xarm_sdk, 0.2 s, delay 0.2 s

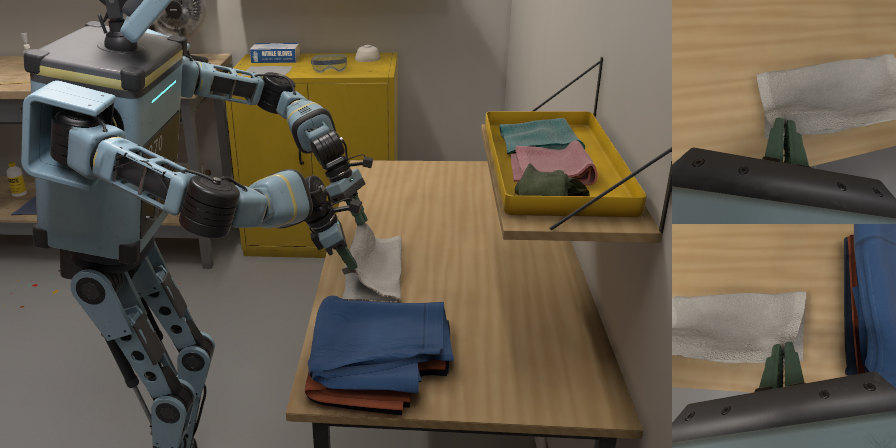R 542 -99 885, 45 10 -89, 22 -98 0, 5. L 547 140 884, 42 -17 -89, -38 -92 0, 4. Base. Camera 697 -1550 1717, -11 89 -45, 99 11 -4
right.set_servo_cartesian([542.3, -98.7, 885.4, 179.9, -27.3, 12.9])
right.set_gripper_position(36)
left.set_servo_cartesian([547.4, 140.0, 884.0, 179.9, -26.9, -22.3])
left.set_gripper_position(30)
base.move(0.0, 0.0, 0.0)

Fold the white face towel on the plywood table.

right.set_servo_cartesian([527.9, -100.0, 841.7, 179.9, -29.3, 12.8])
right.set_gripper_position(52)
left.set_servo_cartesian([532.8, 141.2, 840.0, 179.9, -29.1, -22.4])
left.set_gripper_position(6)
base.move(0.1, 0.0, 0.0)
